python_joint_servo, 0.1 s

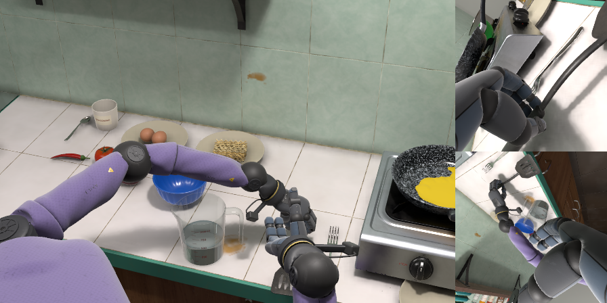R joints 79 19 -30 101 -89 71 4, 537 -5 387, 31 89 34, -14 40 -91, 83, tips 17 -11 104, 26 92 107, 7 92 107. L joints 109 27 -130 54 -55 25 151, 743 268 44, 22 15 -96, -77 63 -8, 12, tips 18 -26 105, 26 -53 106, 7 -53 106. Torso joints 275. Camera 56 -820 1181, 34 74 -57, 90 -44 -3
right.servo_j([1.379, 0.334, -0.531, 1.766, -1.555, 1.236, 0.073])
right.gripper.move(0.083)
right.move_thumb(0.017, -0.011, 0.104)
right.move_index(0.026, 0.092, 0.107)
right.move_middle(0.007, 0.092, 0.107)
left.servo_j([1.902, 0.474, -2.262, 0.951, -0.967, 0.428, 2.634])
left.gripper.move(0.012)
left.move_thumb(0.018, -0.026, 0.105)
left.move_index(0.026, -0.053, 0.106)
left.move_middle(0.007, -0.053, 0.106)
torso.move(0.275)

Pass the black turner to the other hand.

right.servo_j([1.402, 0.303, -0.543, 1.709, -1.537, 1.240, 0.190])
left.servo_j([1.974, 0.520, -2.219, 1.015, -0.956, 0.463, 2.592])
left.gripper.move(0.000)
left.move_thumb(0.021, -0.060, 0.088)
left.move_index(0.026, -0.030, 0.093)
left.move_middle(0.007, -0.040, 0.100)
